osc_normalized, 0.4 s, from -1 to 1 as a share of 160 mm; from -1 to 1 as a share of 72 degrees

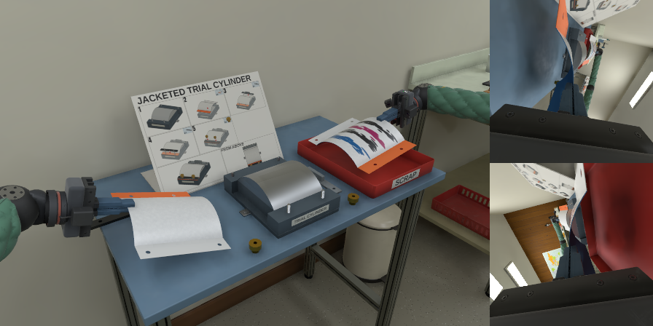R 765 -641 133, 8 98 -17, -2 -16 -99, 1. L 813 173 140, -12 -94 -31, -4 -31 95, 1. Base. Camera 150 355 597, 70 -52 -49, -60 -80 -2

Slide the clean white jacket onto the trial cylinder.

[0.004, -0.002, -0.122, 0.000, 0.000, 0.000, 1.00, -0.024, 0.039, -0.004, -0.081, 0.006, 0.056, 1.00, 0.001, 0.000, 0.001]
